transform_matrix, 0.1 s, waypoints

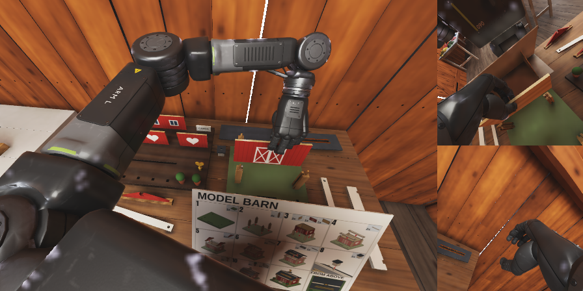R 410 -372 1289, 49 9 -87, 85 15 50, 40, tips 15 20 124, 21 74 125, 4 74 125, -12 75 122, -27 77 109. L 393 -2 1059, 6 5 -100, 98 21 7, 1, tips 17 -41 124, 22 -57 123, 5 -56 121, -10 -40 66, -22 -39 60. Base. Head 22 51. Camera 68 26 1423, 57 24 -79, 38 -93 -1
right matrix: -0.175 0.853 0.491 0.410 0.985 0.150 0.090 -0.372 0.003 0.499 -0.866 1.289; gripper: 0.040; thumb: 0.015 0.020 0.124; index: 0.021 0.074 0.125; middle: 0.004 0.074 0.125; ring: -0.012 0.075 0.122; little: -0.027 0.077 0.109
left matrix: -0.209 0.976 0.061 0.393 0.977 0.206 0.051 -0.002 0.038 0.070 -0.997 1.059; gripper: 0.001; thumb: 0.017 -0.041 0.124; index: 0.022 -0.057 0.123; middle: 0.005 -0.056 0.121; ring: -0.010 -0.040 0.066; little: -0.022 -0.039 0.060
base: 0.000 0.000 0.000
head: 0.388 0.895

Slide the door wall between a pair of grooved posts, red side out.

right matrix: -0.168 0.853 0.494 0.410 0.986 0.147 0.081 -0.372 -0.003 0.500 -0.866 1.291; index: 0.021 0.073 0.125; middle: 0.004 0.075 0.125
left matrix: -0.201 0.977 0.072 0.398 0.979 0.198 0.048 -0.030 0.032 0.080 -0.996 1.053; gripper: 0.000; thumb: 0.018 -0.057 0.118; index: 0.021 -0.050 0.120; middle: 0.005 -0.050 0.118; ring: -0.010 -0.040 0.067
head: 0.387 0.893
